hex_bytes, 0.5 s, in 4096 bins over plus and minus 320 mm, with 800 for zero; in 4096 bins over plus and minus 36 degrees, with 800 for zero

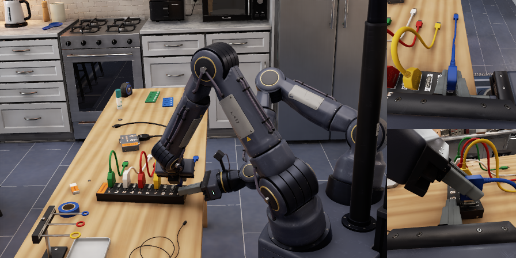R -66 760 1382, -95 27 14, 15 0 99, 0. L -72 735 1425, 11 69 71, 99 0 -15, 14. Base. Camera 803, -2 37 93, 100 4 0

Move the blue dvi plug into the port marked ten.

8017FE7FE800800800FFD7AF80485C800800800FF0800800800
